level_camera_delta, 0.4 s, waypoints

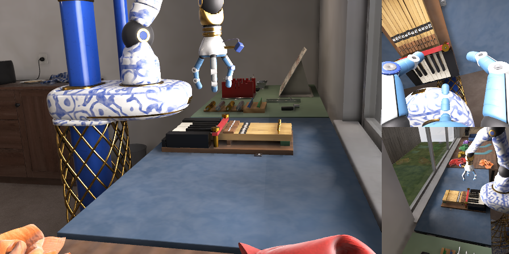R 65 155 1221, 0 100 0, -88 0 -47, 89, tips 0 -52 147, 45 26 147, -45 26 147. Base. Camera 1137, -1 23 97, 100 5 0

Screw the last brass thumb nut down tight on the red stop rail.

done
